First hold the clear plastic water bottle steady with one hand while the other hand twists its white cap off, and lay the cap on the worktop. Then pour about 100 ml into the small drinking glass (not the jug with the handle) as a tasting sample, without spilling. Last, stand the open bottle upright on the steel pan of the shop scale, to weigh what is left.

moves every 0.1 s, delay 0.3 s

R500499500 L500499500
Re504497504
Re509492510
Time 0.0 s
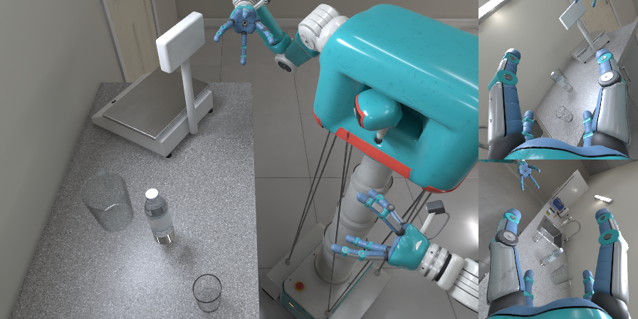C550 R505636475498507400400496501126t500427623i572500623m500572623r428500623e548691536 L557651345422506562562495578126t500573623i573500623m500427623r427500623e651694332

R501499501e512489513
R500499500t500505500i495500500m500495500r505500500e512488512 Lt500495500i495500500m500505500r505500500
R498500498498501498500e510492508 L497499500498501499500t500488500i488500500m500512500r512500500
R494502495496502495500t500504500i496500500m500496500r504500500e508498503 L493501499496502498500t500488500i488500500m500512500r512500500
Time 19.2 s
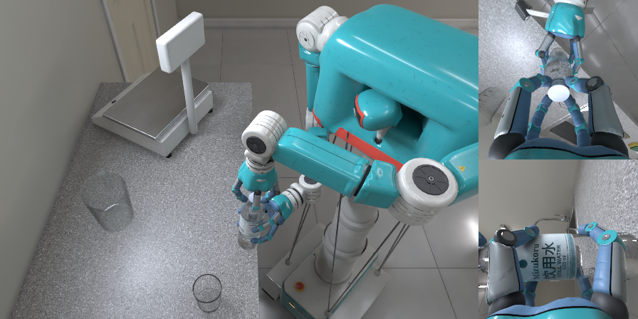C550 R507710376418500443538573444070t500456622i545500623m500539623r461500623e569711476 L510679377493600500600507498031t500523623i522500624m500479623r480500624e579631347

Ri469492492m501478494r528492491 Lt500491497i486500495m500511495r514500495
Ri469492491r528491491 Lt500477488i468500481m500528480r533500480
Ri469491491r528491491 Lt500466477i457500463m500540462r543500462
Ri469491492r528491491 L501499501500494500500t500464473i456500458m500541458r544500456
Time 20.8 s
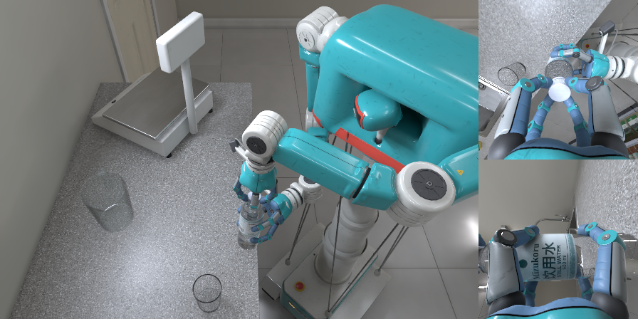C550 R507709376418499443539573443070t500456622i545500623m500539623r461500623e569711476 L510679377493600500503500600023t500522623i519500622m500486622r483500623e579634347

Ri469491492r528491491 L500498501503446501500
Ri470491492r528491491 L500498501503446501500
Ri470491492r528491491 L500497501503445501500e500506502
Ri470491492r528491491 L500497501503445501500i457501460m500539462r543501457
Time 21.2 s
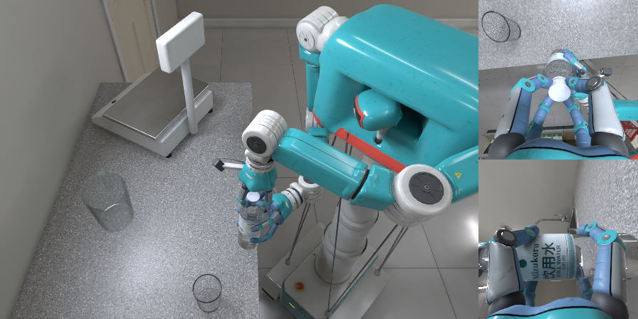C550 R507709376418500443539572443070t500456622i544500623m500539623r461500623e569711476 L510679377494600500430496571023t500522623i519500622m500486622r483500622e579636348

Ri470491492m500479495r528491491 L500498500503446501500i457501460r543501457
Ri470491492r528491491 L500497500502446501500i457501460r543501457
Ri470491492r528491490 L500496500502446501500i457502460r543501457e499505504
Ri470491492r528491490 L500495500503446501500t500465473i457502460r543501457e499506504
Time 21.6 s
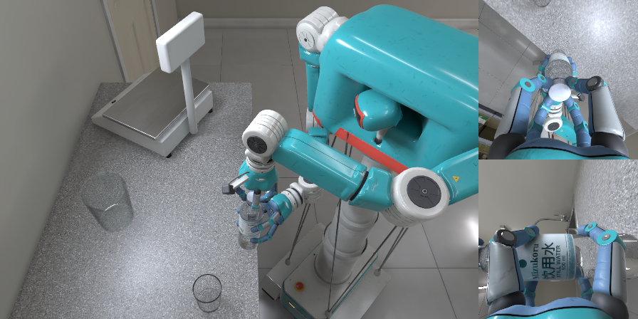C550 R507709376418500443539573444070t500456622i544500622m500539623r461500623e569711476 L510679377493600500400493497023t500522623i519500622m500486622r484500622e579638349

Ri470491492r528491490 L500495500503446500500i457502460r543502457e499505505
Ri470490492r529490490 L501496499503452500500i457502460r543502457e499500501
Ri470490492r529490490 L501495499502462501500i457502460r543502457e499496498
Ri470490492r529490490 L501496499501476501500i457502460r543502457e499496498
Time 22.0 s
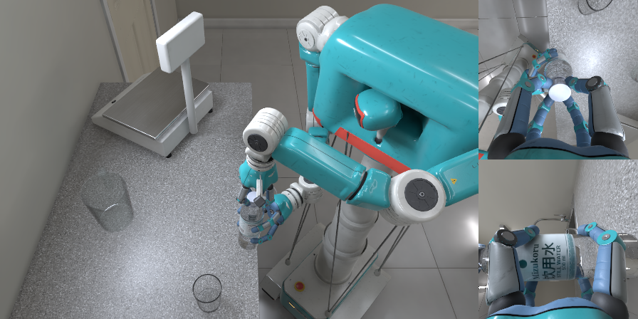C550 R507710376418500443539573444070t500456622i544500622m500539623r461500623e569710476 L510678377493600500434495425023t500522623i519500622m500486622r484500622e579641350

Ri470490492r529490490 L501498500501490500500i457502460r543502457
Ri470490492r529490490 Li457502460r543502457
Ri470490492r529490490 Li457502460r543502457
Ri470490492r529490490 Li457502460r543502457
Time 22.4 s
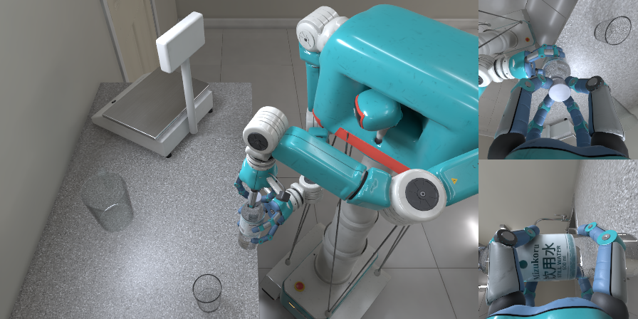C550 R508710376418500443539573444070t500456622i544500623m500540623r461500623e569711476 L510677377493600500477498403023t500522623i519500622m500486622r484500622e579640350

Ri470490492r529490490 L501497501i457502461r543502457
Ri470490492r529490490 L501495501i457502461m499539463r543502457
Ri470490492r529490490 L501495497i457502461r543502457
Ri470490492r529490490 L502497491499501501500i457502461r543502457
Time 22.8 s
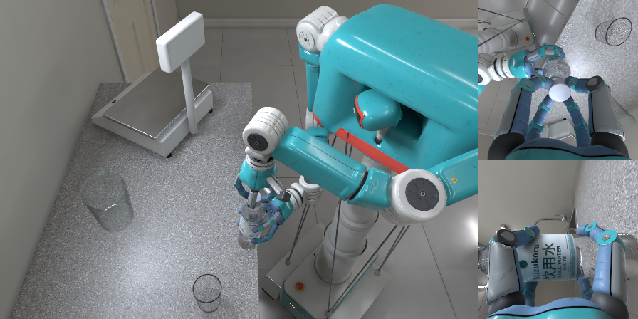C550 R508710376418499443538573444070t500456622i544500623m500540623r461500623e569711476 L510677377493600500477499403023t500522623i519500622m500486622r484500622e579640350

Ri470490492r529490490 L503504482498503502500i457502461r543502457
Ri470490492r529490490 L503513473498504502500i457502461r543502457
Ri470490492r529490490 L503521465499505503500i457502461r543502457
Ri470490492r529490490 L504527461498505503500i457503461m499538464r543502457
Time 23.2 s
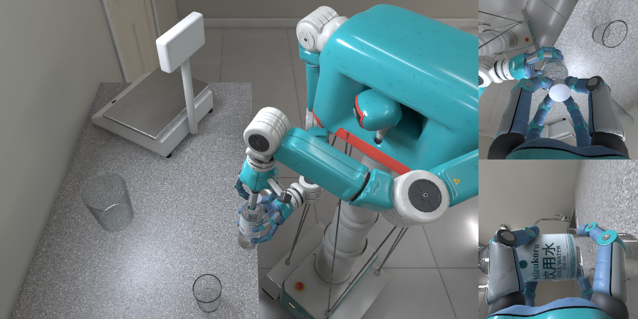C550 R507710376418499443538573444070t500456622i544500623m500540623r461500623e569711476 L510676374492600499476497403023t500522623i519500622m500486622r484500622e580639348

Ri470490492r529490490 L503530461497506504500i457503461m499538464r543502457
Ri470490492r529490490 L502531465497507504500i457503461m499538464r543502457
Ri470490492r529490490 L500534472497507505500i457503461r543502457
Ri470490492r529490490 L498539481497508506500i457503461r543502457
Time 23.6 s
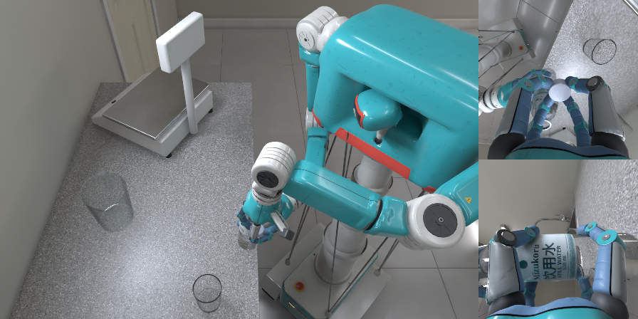C550 R507709376418499443538574444070t500456622i544500623m500540623r461500623e569711476 L511686358488599497469493405023t500522623i519500622m500486621r484500622e585645339

Ri470490492r529490490 L496544489497508506500i457503461m499538465r543502457
Ri470490492r529490490 L494547495497508505500i457503461m499538465r543503457
Ri470490492r529490490 L493546499497507505500i457503461m499538465r543503457
Ri470490492r529490490 L492543500498505504500i457503461m499538465r543503457
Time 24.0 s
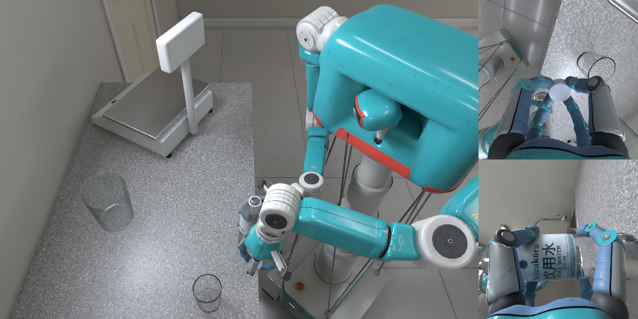C550 R508709376418499443538573444070t500456622i544500623m500540623r461500623e569711476 L510703347479598495459487410023t500522623i519500622m500486621r484500622e592653334

Ri470490492r529490490 L493537499498504503500t500465472i457503461m499538465r543503456
Ri470490492r529490490 L495530500i457503461m499538465r543503456
Ri470490492r529490490 L498522500499501501500i457503461m499538465r543503456
Ri470490492r529490490 L500514500t500465473i457503461r543503457
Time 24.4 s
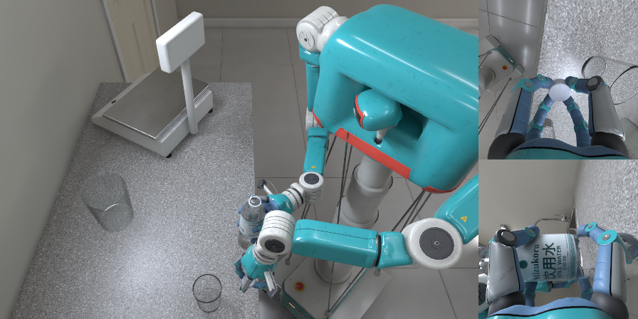C550 R508710376418499443538573444070t500456622i544500623m500540623r461500623e569711476 L506723346473596494452481415023t500522623i519500622m500486621r484500622e593662338

Ri470490492m499479494r529490490 L501509501i457503461m499538466r543503457
Ri470490492m499479494r529490490 L501505501i457503461m499538466r543503457
Ri470490492m499479494r529490490 L501502501i457503461m499538466r543503457
Ri470490492m499479494r529490490 Li457503461m499538466r543503457
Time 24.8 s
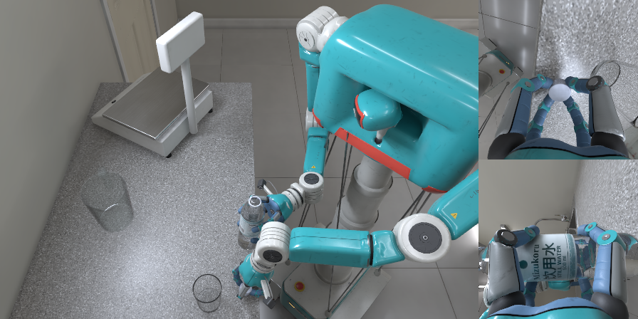C550 R508710376418499443538573444070t500456622i544500623m500540623r461500623e569711476 L505733345472596493450479416023t500522622i519500622m500486621r484500622e591665343

Ri470490492m499479494r529490490 Li457503461m499538466r543503457
Ri470490492m499479494r529490490 Li457503461m499538466r543503457
Ri470490492m499479494r529490490 Li457503461m499538466r543503456
R499497500501499500500i470490492m499479494r529490490 Lt500480489i473502484m499523486r527502482
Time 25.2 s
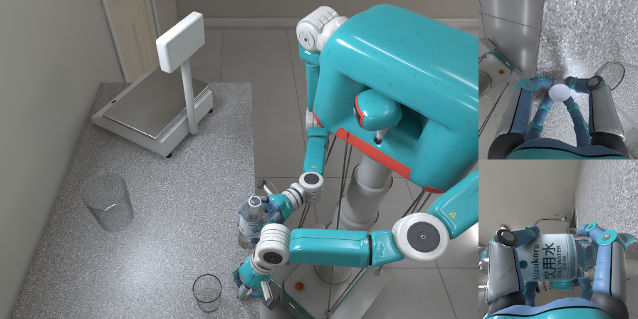C550 R508710376418499443538573444070t500456622i544500622m500540623r461500623e569711476 L505734345472596493450479416023t500522622i519500622m500486621r484500622e591666344

R495496499502499501500i470489492m499479495r529490490 L500499500t500499500i499500500m500501500r501500500
R489494497504499502500i470489492m499479495r529490490 Lt500501500i501500500m500499500r499500500
R482493495508498502500i470489492m499479495r529490490 L501500501t500502500i502500500m500498500r498500500
R474492492511497503500i470489492m499479494r529490490 L502498500t500503499i503500500m500497499r498500499
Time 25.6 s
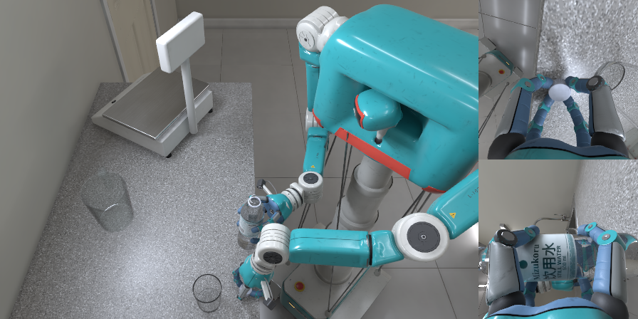C550 R507709375418500442539574445070t500456622i544500622m500540623r461500623e569711476 L505734345472596493451479416024t500523622i519500623m500485622r483500623e591666344

R468492490513497505500i471489492m499479494r529490490 L502495500t500505500i507500501m500491500r492500500
R464494489514496505500i471489492m499479494r529490490 L503489501t500505500i507500500m500490500r491500499
R463497488516496505500i471489492m499479494r529490490 L504481501501500501500t500501501i505500500m500492501r494500500
R463501488516495506500i471489492m499479495r529490490 L507474498501501504500t500498501i502500500
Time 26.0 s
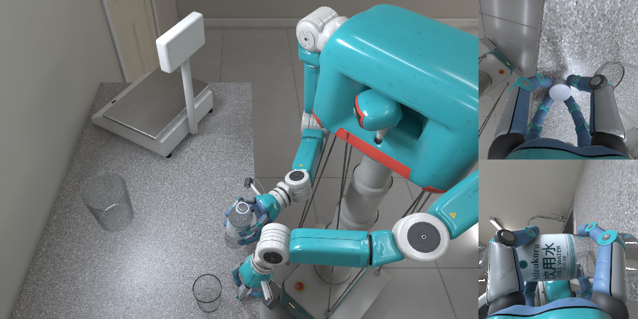C550 R497707372420504440537582457070t500456622i544500622m500540623r461500623e565711473 L505734345472596493451479416031t500526622i522500623m500482622r480500623e591666344

R463505488516495506500i471489492m499479495r529490490 L510468495502501508500e523501471
R467506489514496505500i471489492m499479494r529490490 L514463490504501513500t500499500e534505465
R473505491512497504500t500526493i464500489m500465487r535500486 L517459485506503518500
R481505494509498503500 L519458481507504522500
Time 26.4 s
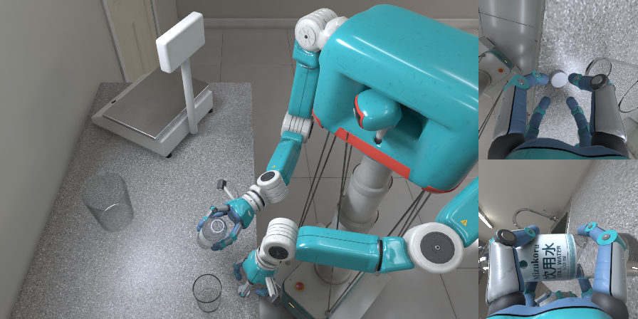C550 R480708367424512437532593480070t500456622i544500622m500540623r461500623e549711468 L507725345467594494451478416042t500528623i528500623m500473623r473500623e595665338

R488503497506499502500 L520457480507503525500
R494500499503499501500 L519459482506503524500
R498498500 L517463484506503521500
L512471488505503517500
